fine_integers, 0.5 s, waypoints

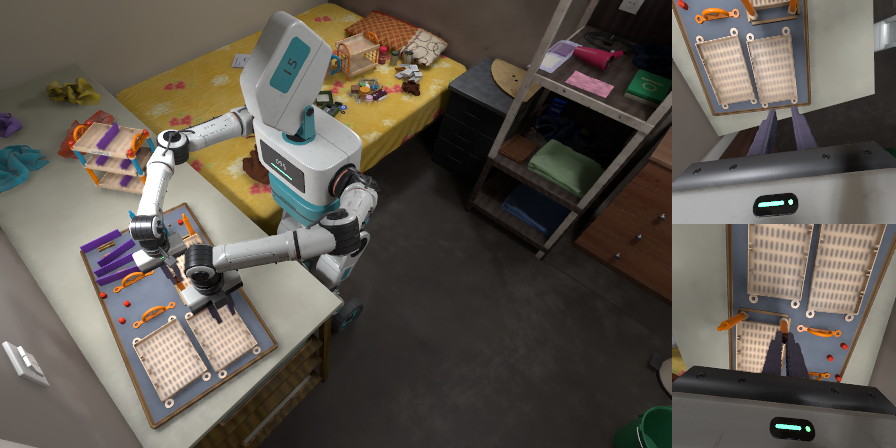R 565 -27 165, 1 0 -100, 99 -15 1, 8. L 539 220 263, 0 0 -100, -99 13 0, 27. Base. Camera 650 701 1218, -44 -41 -80, -70 71 3
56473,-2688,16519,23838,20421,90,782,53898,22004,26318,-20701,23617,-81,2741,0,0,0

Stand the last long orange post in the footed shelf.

56483,-2705,13607,23853,20432,46,0,53983,22005,26237,-20707,23625,-67,2741,-6,2,-1
